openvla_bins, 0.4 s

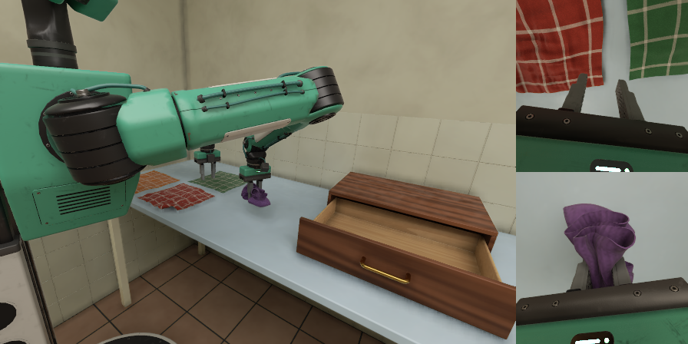R -14 92 921, -4 95 31, -86 12 -49, 23. L -233 21 1122, -3 95 30, 81 -15 56, 41. Base. Camera 462, 4 -95 -31

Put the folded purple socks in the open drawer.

185 95 86 124 204 152 51 128 128 128 128 128 128 95 128 128 128
